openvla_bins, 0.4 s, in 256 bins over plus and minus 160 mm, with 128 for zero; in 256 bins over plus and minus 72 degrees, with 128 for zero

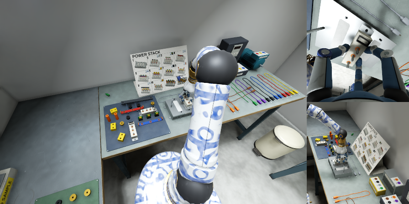R 218 -22 812, -1 65 76, 95 -22 20, 36, tips 0 -31 147, 19 14 145, -19 14 145. Base. Camera 690, 0 -65 -76

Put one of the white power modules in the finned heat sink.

129 129 128 128 127 129 39 128 128 128 128 128 128 128 128 128 128 128 128
